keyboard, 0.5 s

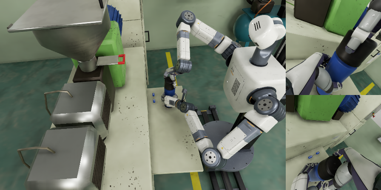R 113 826 864, 0 100 0, -44 0 90, 92, tips 15 -7 124, 23 100 126, 6 100 125, -10 41 60, -22 40 54. L 113 952 860, 9 47 88, 99 0 -10, 66, tips 16 -7 124, 21 -89 126, 4 -88 125, -13 -86 122, -27 -86 110. Camera 1074, -6 74 67, 100 8 0

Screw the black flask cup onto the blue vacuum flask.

R> q33 x7 thumb 0 1 1 index 0 -3 0 middle 0 -2 0 ring 0 0 3 little 1 -1 5 L> x15 thumb -1 0 -1 little 0 2 0
